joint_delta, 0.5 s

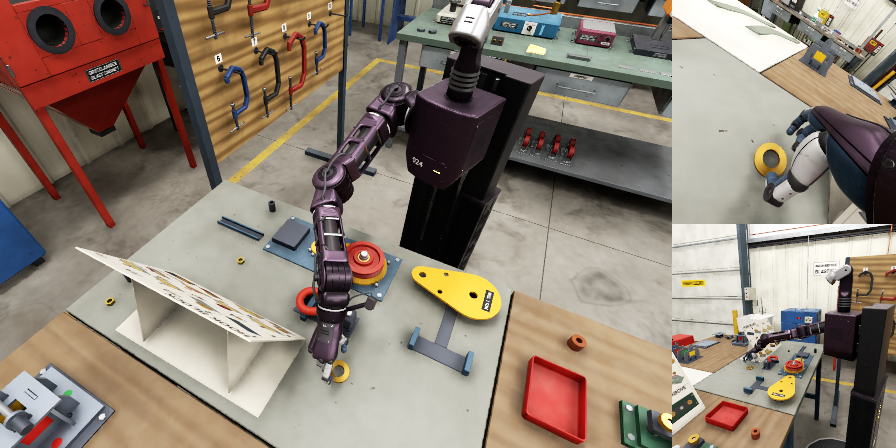R joints 70 -3 -82 50 57 -46 42, 610 158 34, -9 23 -97, 93 36 0, 38, tips 13 5 95, 13 74 96, 5 36 63, -8 34 56, -18 33 50. Torso joints 681. Base. Camera 844 371 787, -50 -50 -71, -72 70 2

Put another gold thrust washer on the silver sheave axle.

R467466499428494544469499t500500500i500500500m500500501r500500500l500500501 B500500500
